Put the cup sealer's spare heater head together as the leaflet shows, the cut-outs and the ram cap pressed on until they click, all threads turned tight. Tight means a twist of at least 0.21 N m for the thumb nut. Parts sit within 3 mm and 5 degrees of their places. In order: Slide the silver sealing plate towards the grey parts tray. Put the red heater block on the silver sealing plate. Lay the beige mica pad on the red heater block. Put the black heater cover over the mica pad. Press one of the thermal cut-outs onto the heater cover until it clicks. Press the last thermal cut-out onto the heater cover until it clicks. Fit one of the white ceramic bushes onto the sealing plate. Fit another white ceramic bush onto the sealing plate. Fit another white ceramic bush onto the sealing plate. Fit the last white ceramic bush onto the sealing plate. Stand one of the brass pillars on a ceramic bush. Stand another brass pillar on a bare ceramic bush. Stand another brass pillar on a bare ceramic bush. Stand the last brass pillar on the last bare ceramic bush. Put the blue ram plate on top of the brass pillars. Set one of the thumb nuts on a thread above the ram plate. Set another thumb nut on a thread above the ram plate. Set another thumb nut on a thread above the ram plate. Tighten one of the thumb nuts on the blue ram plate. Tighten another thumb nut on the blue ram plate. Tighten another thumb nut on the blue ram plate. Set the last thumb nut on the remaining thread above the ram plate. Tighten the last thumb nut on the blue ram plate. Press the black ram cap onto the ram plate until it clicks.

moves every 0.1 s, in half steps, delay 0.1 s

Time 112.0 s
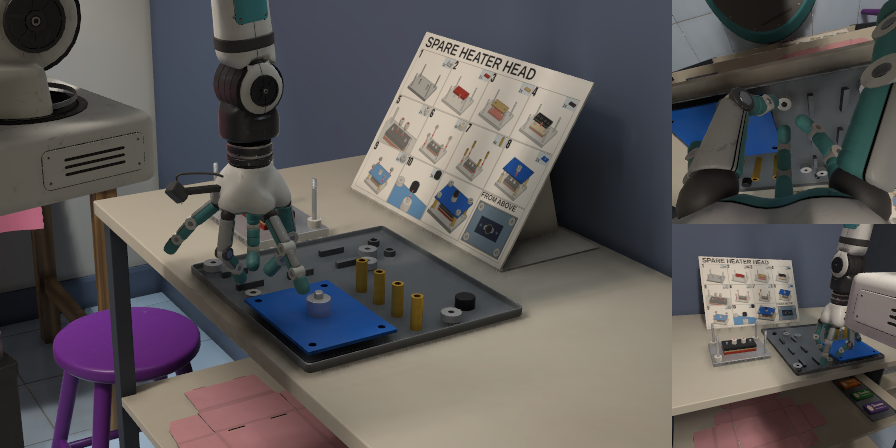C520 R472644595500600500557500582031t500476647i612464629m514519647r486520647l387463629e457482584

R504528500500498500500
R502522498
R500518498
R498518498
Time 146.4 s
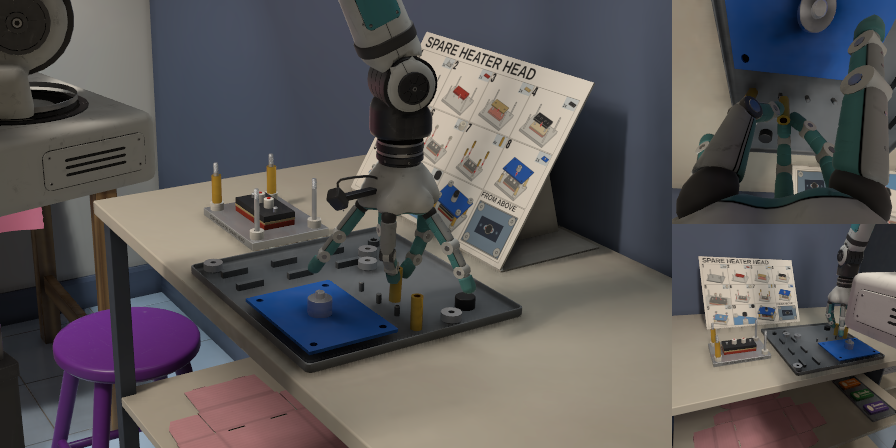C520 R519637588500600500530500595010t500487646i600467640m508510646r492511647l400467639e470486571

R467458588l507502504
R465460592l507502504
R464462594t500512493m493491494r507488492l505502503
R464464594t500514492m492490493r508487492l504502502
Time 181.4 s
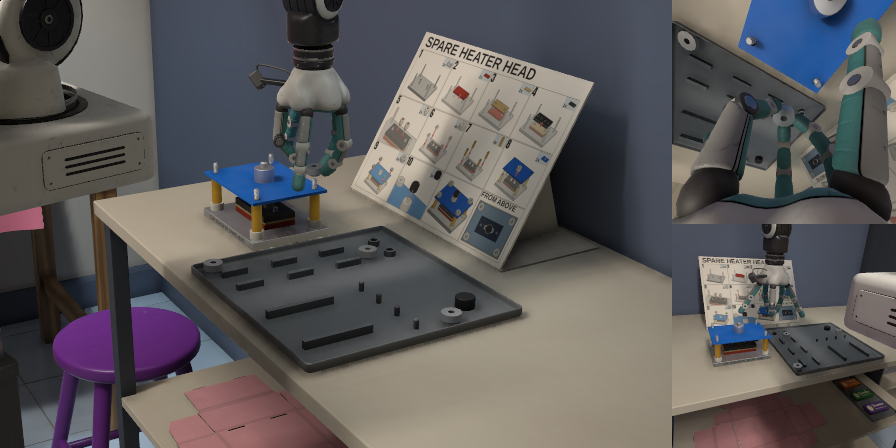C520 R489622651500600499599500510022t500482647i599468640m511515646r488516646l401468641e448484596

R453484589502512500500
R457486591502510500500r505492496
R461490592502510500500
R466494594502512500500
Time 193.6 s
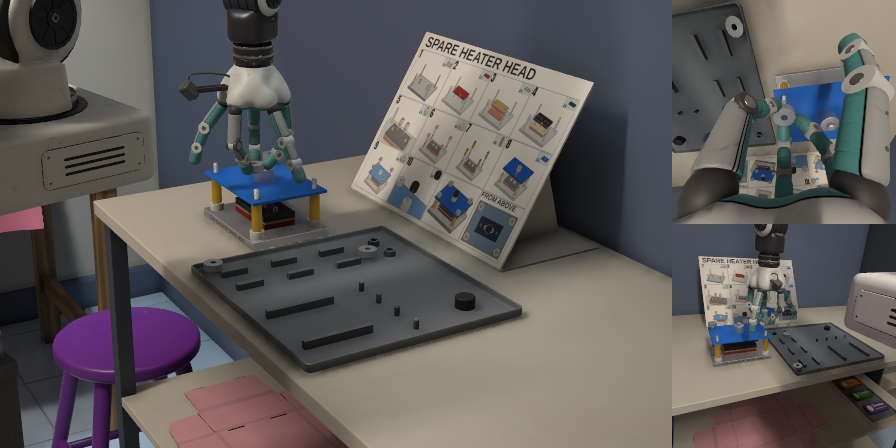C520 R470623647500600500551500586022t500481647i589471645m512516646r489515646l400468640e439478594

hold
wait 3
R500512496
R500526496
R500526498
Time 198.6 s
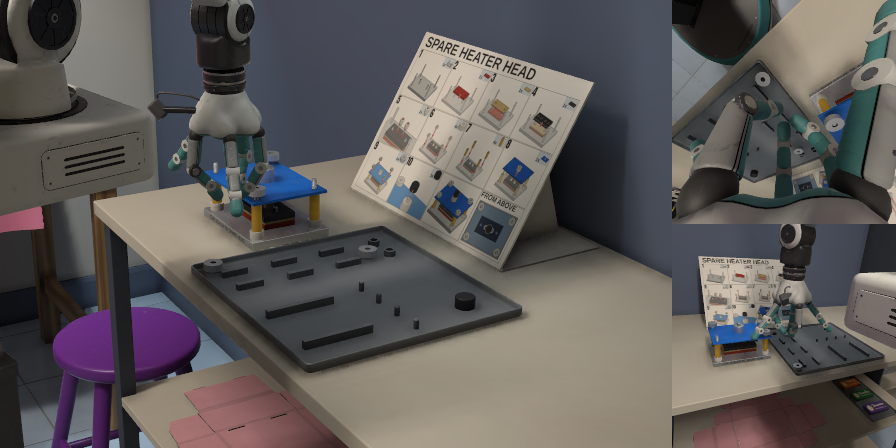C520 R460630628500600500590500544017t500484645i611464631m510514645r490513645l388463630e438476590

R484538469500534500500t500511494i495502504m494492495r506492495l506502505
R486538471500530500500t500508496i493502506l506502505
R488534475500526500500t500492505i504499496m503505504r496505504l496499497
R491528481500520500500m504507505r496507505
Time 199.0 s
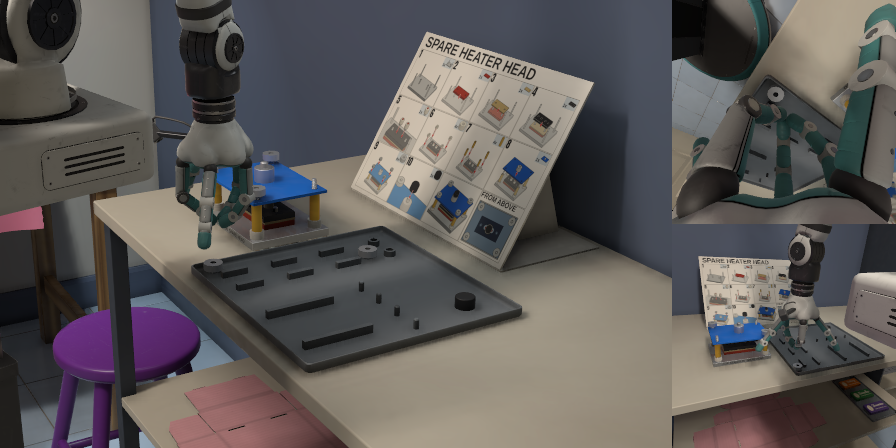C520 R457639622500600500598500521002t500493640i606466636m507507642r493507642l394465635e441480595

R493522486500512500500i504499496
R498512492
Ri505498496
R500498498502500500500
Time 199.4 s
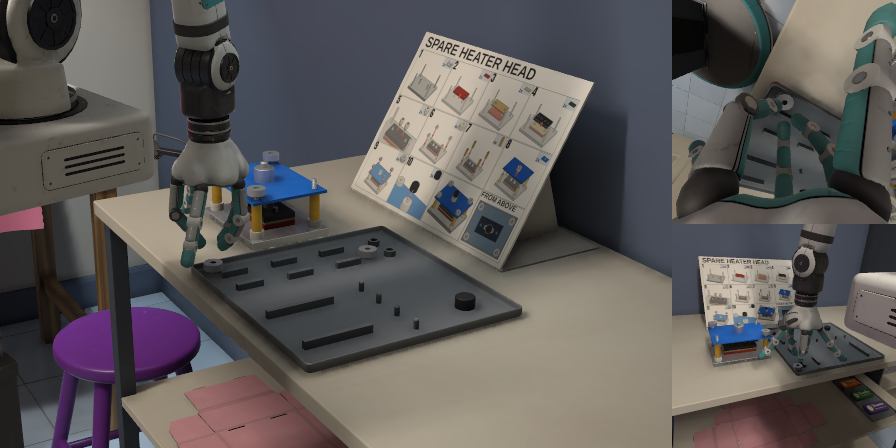C520 R456643620500600500599500513019t500482647i607465634m510514647r490514647l388463629e443482597

hold
hold
Ri503499497
hold
hold
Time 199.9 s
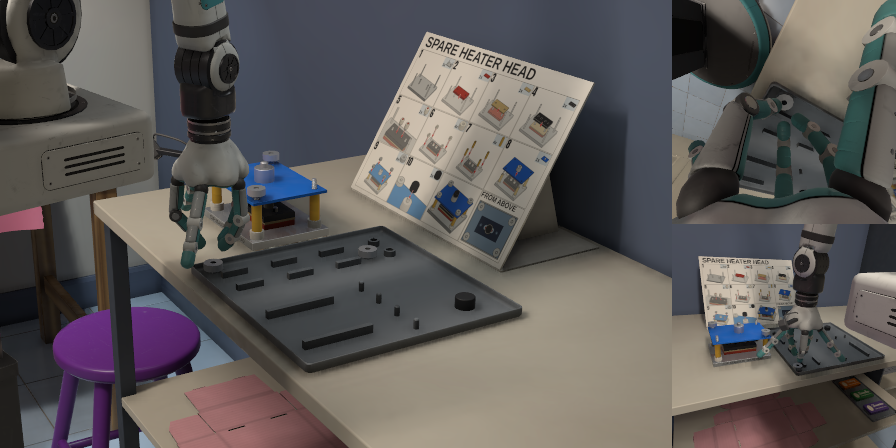C520 R456643620500600500599500513019t500482647i611464631m510514647r490514647l387463629e443482597

R498512498
R498522500
R498522500
R500516498500502500500
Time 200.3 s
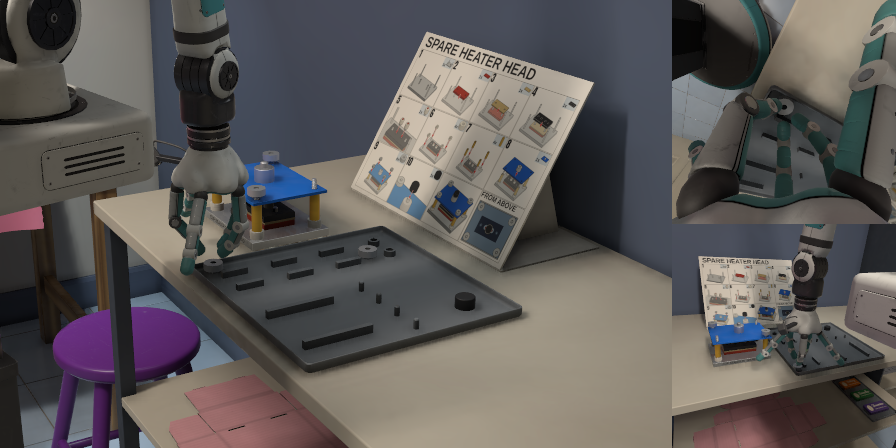C520 R456646620500600500599500513019t500482647i611464631m510514647r490514647l387463629e444485600

R500514498
R502512498500500500500
R510506501
R520500505
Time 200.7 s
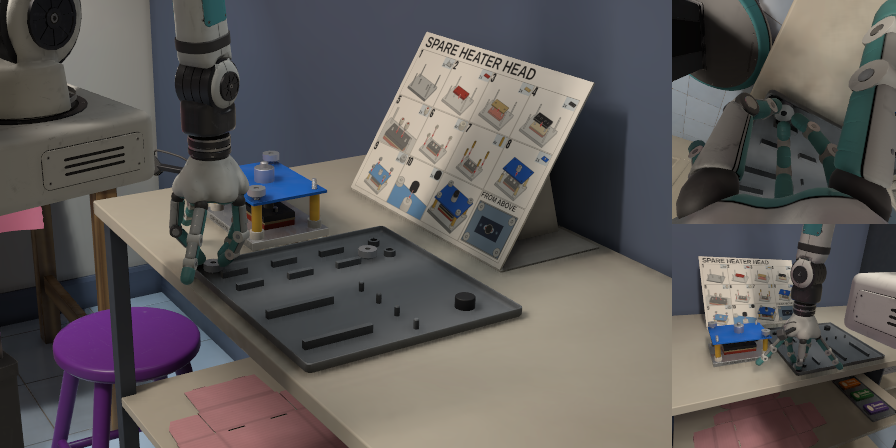C520 R457649620500600500599500513020t500482647i611464631m510514647r490514647l387463629e446487602

R526498506
R528500506
R526500506
R526498506
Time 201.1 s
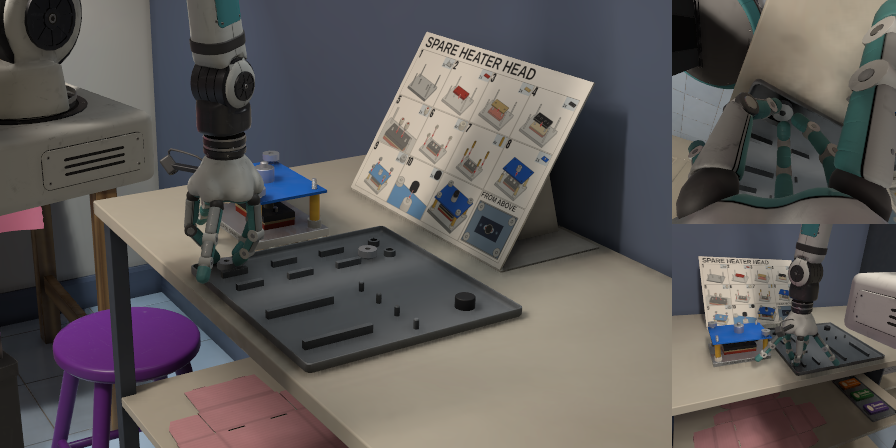C520 R463649622500600500599500513020t500482647i611464631m510514647r490514647l387463629e448488601

R527498508
R526498506
R524498507t500501500
R520500505t500501499
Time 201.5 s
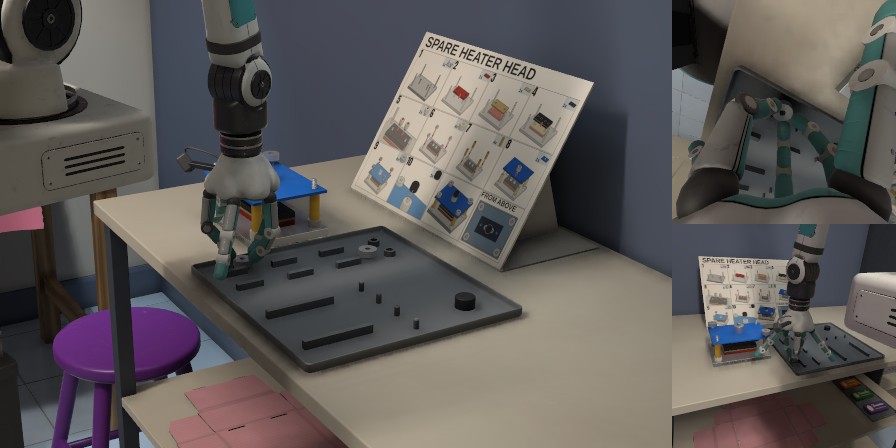C520 R468649624500600500599500513020t500482647i611464631m510514647r490514647l387463629e451489601

hold
R504498498
R500494498t500501500
R500492498
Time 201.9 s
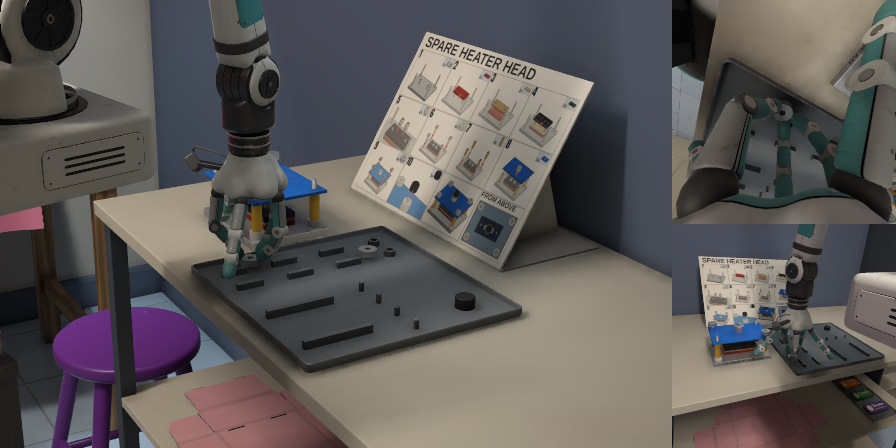C520 R470649625500600500599500513019t500482646i611464631m510514647r490514647l387463629e451489600

R500492496
R500496496
Rt500499500
hold
hold
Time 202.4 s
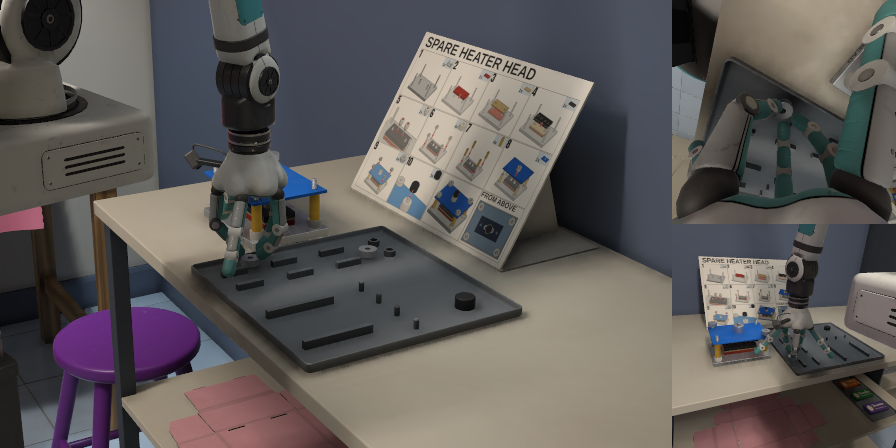C520 R470648625500600500599500513019t500482646i611464630m510514647r490514647l387463629e451488600

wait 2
R498498498500502500500t500497500m502503500r498503500
R498498498500504500500t500493500m504506500r496506500
R498498496500506500500
R498498496500506500500
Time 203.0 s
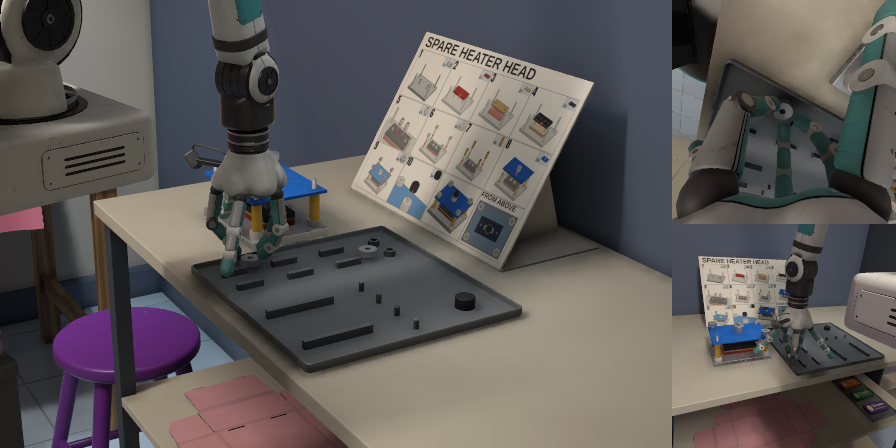C520 R469648625500600500599500510030t500476646i611464630m513518647r487518647l387463629e451488600

R498502496
R500506498500502500500
R500512498
R500516498
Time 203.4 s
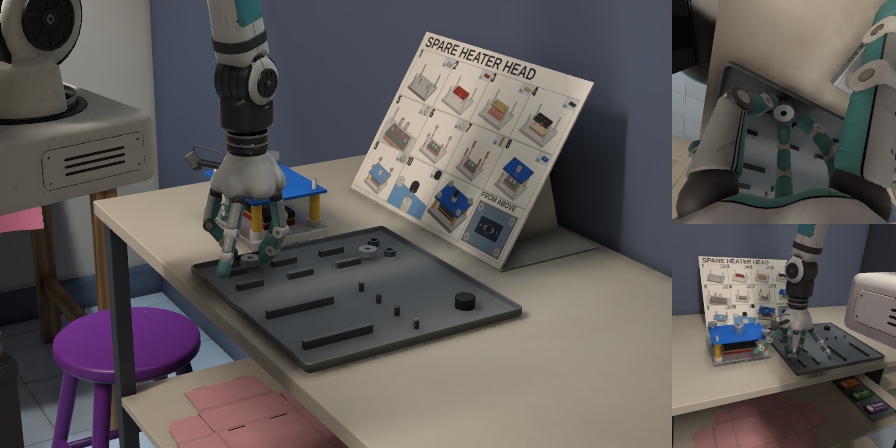C520 R469650625500600499600500508033t500475646i612464630m514520647r486520647l387463629e451489601

R500512496
hold
R500498498
hold
Rt500501500i501500499m499498500r501498500
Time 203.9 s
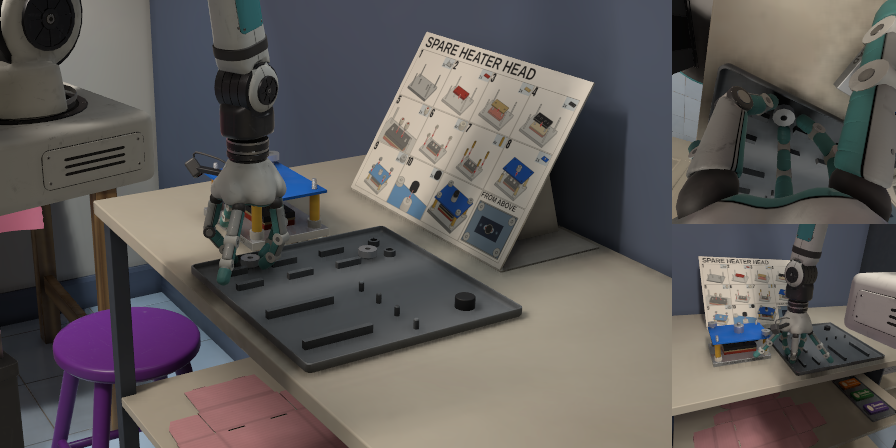C520 R469651625500600499600500508033t500475646i612464630m514520647r486520647l387463629e452491602

Rt500505500m497496500r503496500
Rm497496500r503496500
Rt500505500m497496500r503496500
Rt500505500m497496500r503495500
Rt500501500m498498499r501499499
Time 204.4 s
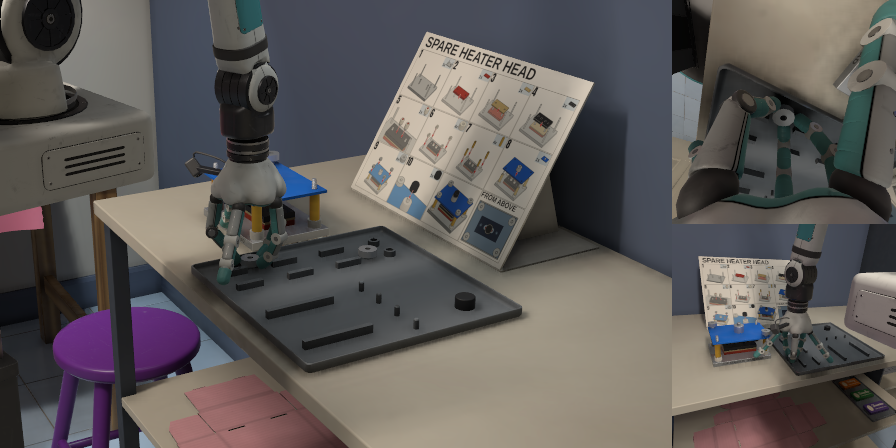C520 R469651625500600499600500508024t500480647i610464631m512516647r488516647l387463629e452491602

Rt500503498m498497498r503496497
Rt500507496i499500501m496494496r505494496l503501503
Rt500510494i495501504m495493495r506492495l507502506
R500490498i493502506l507503506
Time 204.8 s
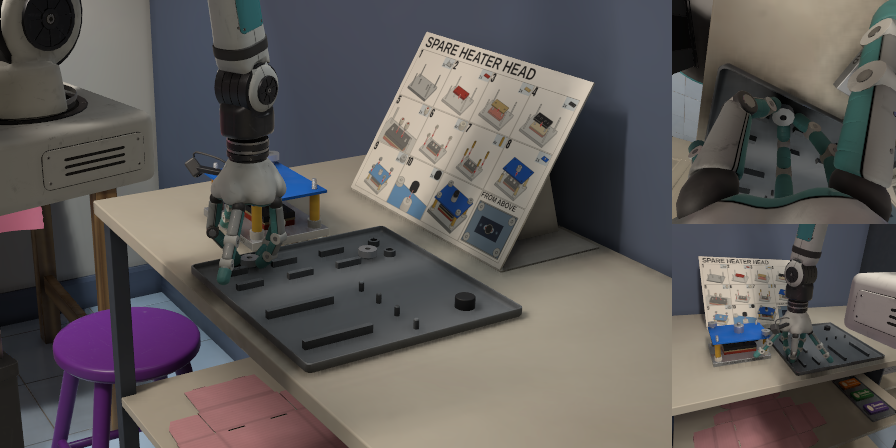C520 R469651625500600499600500508022t500481646i610464632m511515647r489515647l389464631e452491602

R500480498i493502506m494494496l507502506
R498464498t500509496i494502505l506502505
R494450502l506502505
R485436515m495493496
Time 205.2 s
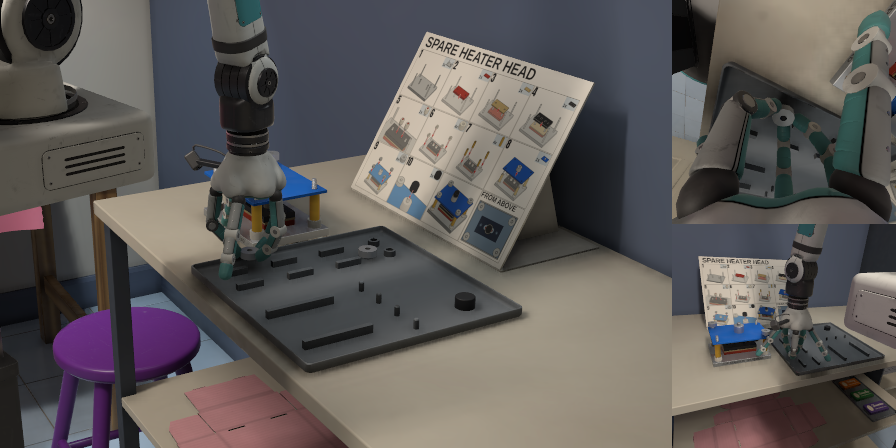C520 R469646625500600500600500508022t500481646i602467638m511515646r489515647l397466638e449486598

R474426532
R463428550
R456436563
R456446575
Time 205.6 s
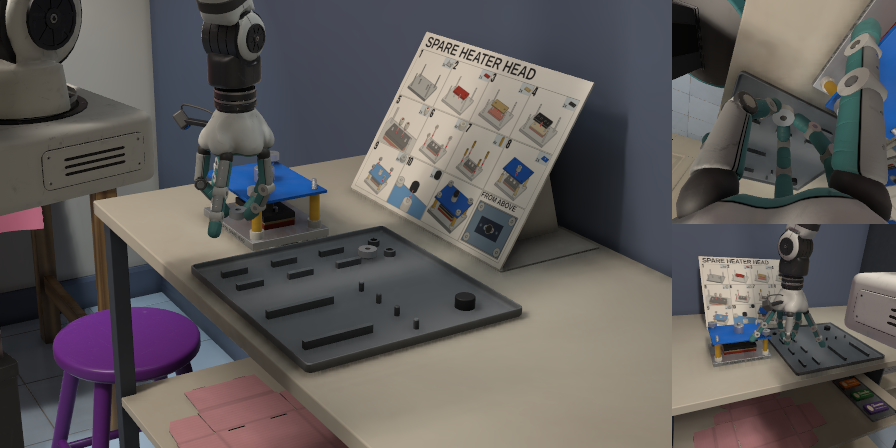C520 R462631633500600500600500508022t500481646i599467640m511515646r489515647l400468640e437477594

R459454583
R465464588
R471470594
R480478597
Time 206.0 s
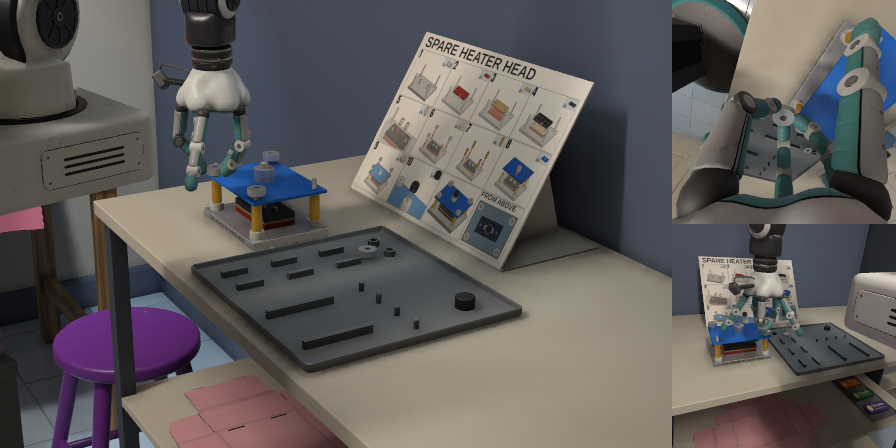C520 R454623652500600499600500508022t500481646i599467640m511515646r489515647l400468640e431478597

R486484597
R493494589
R500500576
R503508552
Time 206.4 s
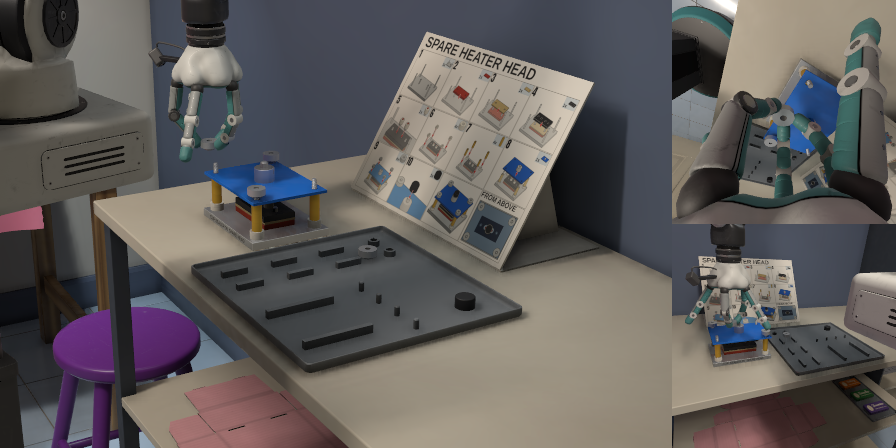C520 R451620672500600499600500508022t500481646i599467640m511515646r489515647l400468640e430485606

R502512530
R501510512
hold
R500498496502500500500
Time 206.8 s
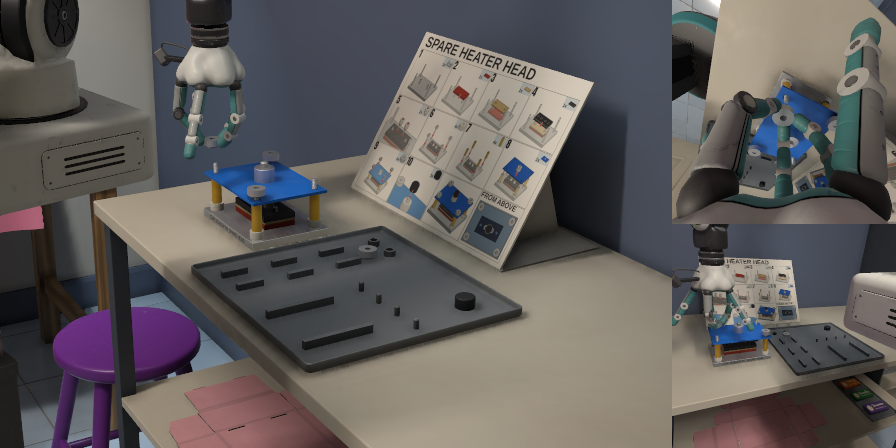C520 R451623679500600499600500508022t500481646i599467640m511515646r489515647l400468640e431488610

R500496496
hold
hold
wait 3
R502512498m494494497r506493496
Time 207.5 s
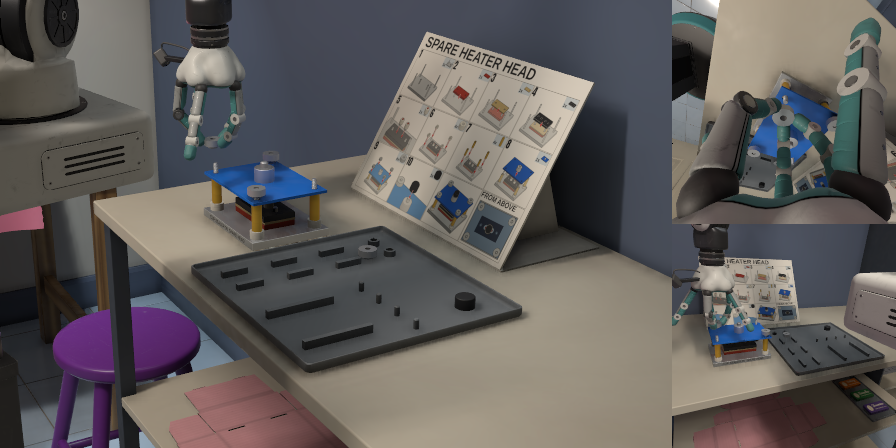C520 R451623679500600500600500508022t500481646i599467640m511515646r489515647l400468640e431487609

R504526500
R504526500
R504520498
R502514498
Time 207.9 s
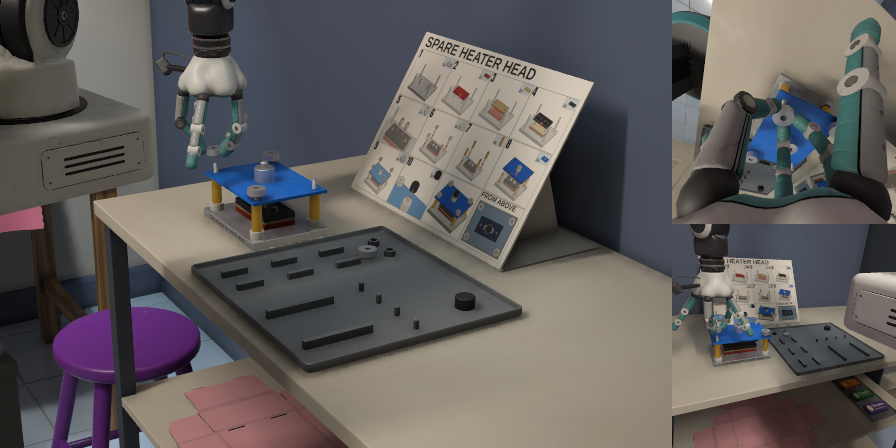C520 R452628679500600500600500508022t500481646i599467640m511515647r488515647l400468640e432491612

R500512498
R498512498
R500512496
R500510498
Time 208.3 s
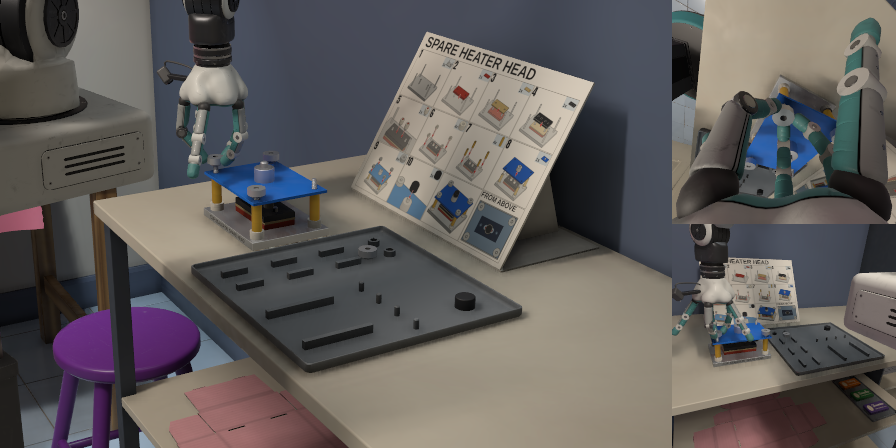C520 R452631679500600500600500508022t500481646i599467640m511515647r488515647l400468640e432492614

R500508498
R500504498
hold
R500500496
